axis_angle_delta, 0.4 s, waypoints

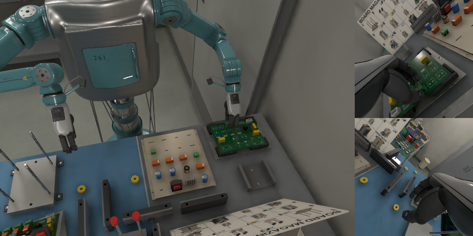R 445 -157 198, 0 0 -100, 100 0 0, 34, tips 15 23 124, 21 71 125, 4 71 125. L 362 431 42, 0 0 -100, -100 3 0, 24, tips 15 -27 125, 24 -66 126, 7 -67 126. Base. Camera 1000 47 892, -63 16 -76, 23 97 1

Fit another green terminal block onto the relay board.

right position: 0.0 0.0 0.0; thumb: 0.1 0.0 0.0; middle: 0.0 0.0 0.0
left position: 2.5 -14.4 2.0; rotation: 0.10 0.09 0.99 0.8; gripper: 2.4; thumb: 0.0 0.0 0.0; index: 0.0 0.0 0.0; middle: 0.0 0.0 0.0
